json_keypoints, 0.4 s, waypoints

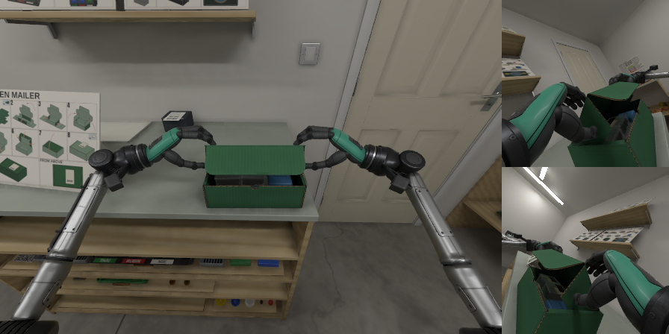R 599 -138 1008, 27 82 -50, 28 43 86, 52, tips 15 13 124, 21 81 125, 4 79 125, -12 80 122, -27 82 109. L 604 120 1006, 26 -83 -50, -27 44 -86, 52, tips 15 -13 124, 21 -80 126, 4 -79 125, -12 -80 122, -27 -82 109. Base. Head 0 24. Camera 174 0 1261, 82 0 -57, 0 -100 0
{"right": {"points": [566.1, -236.1, 1068.5, 588.6, -153.3, 977.3, 608.7, -122.1, 1038.8], "thumb": [15.1, 13.5, 124.5], "index": [21.2, 81.1, 125.4], "middle": [3.9, 79.5, 125.2], "ring": [-12.1, 79.8, 122.0], "little": [-27.2, 81.9, 109.2]}, "left": {"points": [573.2, 218.9, 1066.2, 594.3, 135.4, 975.4, 613.7, 104.1, 1036.7], "thumb": [15.1, -13.4, 124.0], "index": [20.7, -80.4, 125.6], "middle": [3.8, -79.5, 125.1], "ring": [-12.3, -80.3, 121.6], "little": [-27.2, -81.9, 109.3]}, "base": [0.0, 0.0, 0.000], "head": [0.001, 0.422]}

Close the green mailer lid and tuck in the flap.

{"right": {"points": [566.9, -235.9, 1067.8, 589.2, -152.9, 976.8, 609.1, -122.1, 1037.2], "thumb": [15.2, 13.7, 124.5], "index": [20.2, 77.1, 125.4], "middle": [3.9, 78.9, 125.2], "ring": [-12.1, 79.2, 121.9], "little": [-27.3, 82.1, 109.2]}, "left": {"points": [578.0, 230.2, 1074.3, 594.5, 148.5, 980.6, 617.1, 115.6, 1041.7], "thumb": [15.2, -12.4, 124.0], "index": [21.7, -80.4, 124.6], "middle": [3.8, -80.5, 125.1], "ring": [-12.3, -81.3, 121.6], "little": [-27.2, -82.1, 109.2]}}
